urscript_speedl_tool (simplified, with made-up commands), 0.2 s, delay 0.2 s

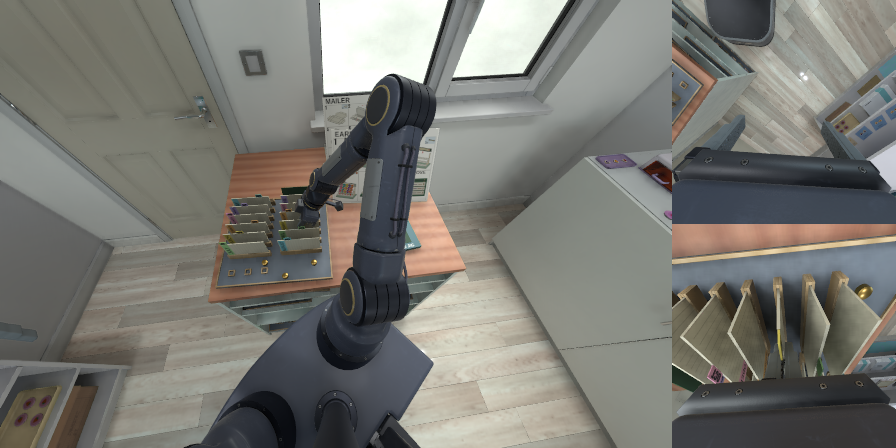R -127 671 456, -42 91 -4, 9 0 -100, 3. L -607 455 17, 0 100 0, -69 0 -72, 110. Base. Head -46 56. Camera 755, 0 83 56, 100 0 0

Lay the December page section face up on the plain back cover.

right: speedl(in_tool([-0.028, 0.003, -0.132, -0.05, -0.09, 0.14]), a=5)
right: rq_move(255)
left: speedl(in_tool([0.000, 0.000, 0.000, 0.00, 0.00, 0.00]), a=5)
left: rq_move(0)
set_base([0.000, 0.000, 0.00])
set_head([0.00, 0.00])
